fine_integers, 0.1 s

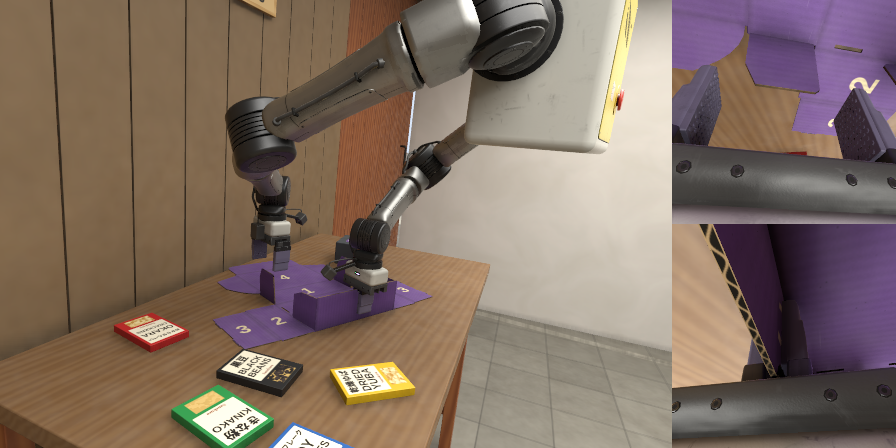R 328 -19 31, 2 0 -100, 96 -28 2, 3. L 558 58 108, 1 0 -100, -96 29 -1, 94. Base. Camera -136 803 424, 55 -81 -21, -82 -57 8
32809,-1873,3111,25007,18811,218,265,55819,5762,10826,-18697,25133,-101,9351,0,0,0

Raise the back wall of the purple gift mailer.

32614,-1955,2815,25117,18861,124,0,55809,5779,10237,-18775,25116,-62,9351,5,1,0
